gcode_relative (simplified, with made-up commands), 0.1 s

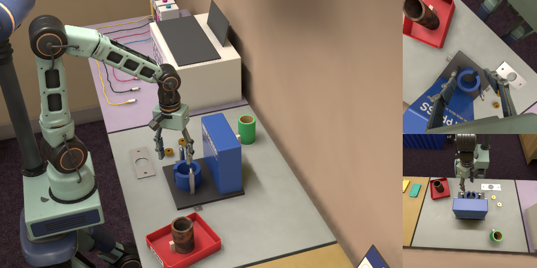R 354 1 157, 0 -1 -100, -82 58 0, 81. Base. Camera 110 -1371 1279, 19 78 -60, 96 -27 -5

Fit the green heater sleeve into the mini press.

G91 G1 X3.8 Y23.4 Z0.1
